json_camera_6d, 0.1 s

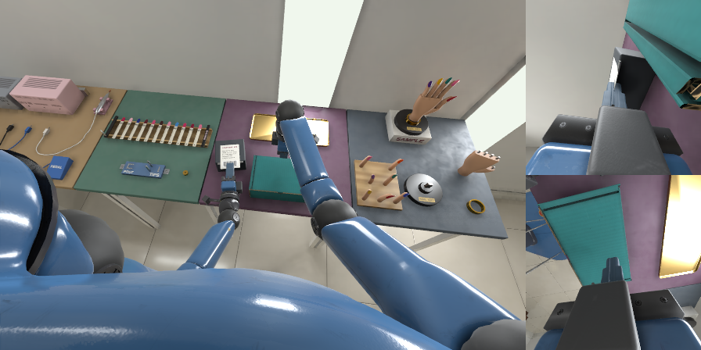R 76 -74 874, 0 44 90, 12 -89 43, 0. L -127 -32 938, -5 -84 54, 1 54 84, 0. Base. Camera 883, 0 -48 -88
{"right": {"position": [0.076, -0.074, 0.874], "rotation": [-0.993, -0.106, 0.057, 0.120, -0.892, 0.435], "gripper": 0.000}, "left": {"position": [-0.127, -0.032, 0.938], "rotation": [0.999, -0.048, 0.022, 0.008, 0.545, 0.839], "gripper": 0.000}, "base": [0.000, 0.000, 0.000]}

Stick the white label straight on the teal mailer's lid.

{"right": {"position": [0.076, -0.074, 0.873], "rotation": [-0.993, -0.107, 0.058, 0.121, -0.893, 0.433], "gripper": 0.000}, "left": {"position": [-0.127, -0.036, 0.927], "rotation": [0.999, -0.047, 0.022, 0.008, 0.556, 0.831], "gripper": 0.000}, "base": [0.000, 0.000, 0.000]}
